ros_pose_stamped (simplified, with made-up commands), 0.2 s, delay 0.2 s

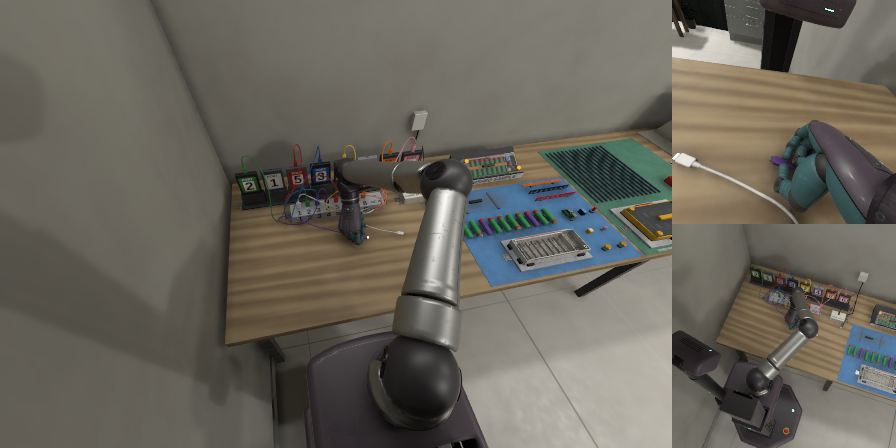R 516 -54 2, -5 -36 -93, -89 43 -12, 0, tips 17 36 106, 19 57 106, 6 43 75, -10 40 66, -22 39 60. Base. Camera 16 139 759, 60 -12 -79, -19 -98 0
pose: {position: {x: 0.5162, y: -0.0540, z: 0.0023}, orientation: {x: 0.512, y: -0.839, z: 0.142, w: 0.116}}
gripper: {position: 0.0000}
thumb: {thumb_x: 0.0173, thumb_y: 0.0361, thumb_z: 0.1058}
index: {index_x: 0.0186, index_y: 0.0574, index_z: 0.1063}
middle: {middle_x: 0.0065, middle_y: 0.0434, middle_z: 0.0747}
ring: {ring_x: -0.0100, ring_y: 0.0400, ring_z: 0.0663}
little: {little_x: -0.0216, little_y: 0.0389, little_z: 0.0600}
base: {forward: 0.0000, left: 0.0000, turn_left: 0.000}

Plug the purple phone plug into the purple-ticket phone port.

pose: {position: {x: 0.5141, y: -0.0547, z: -0.0040}, orientation: {x: 0.513, y: -0.839, z: 0.142, w: 0.117}}
gripper: {position: 0.0015}
thumb: {thumb_x: 0.0175, thumb_y: 0.0397, thumb_z: 0.1043}
index: {index_x: 0.0156, index_y: 0.0674, index_z: 0.1133}
middle: {middle_x: 0.0064, middle_y: 0.0434, middle_z: 0.0747}
little: {little_x: -0.0214, little_y: 0.0390, little_z: 0.0602}
base: {forward: 0.0000, left: 0.0000, turn_left: -0.001}
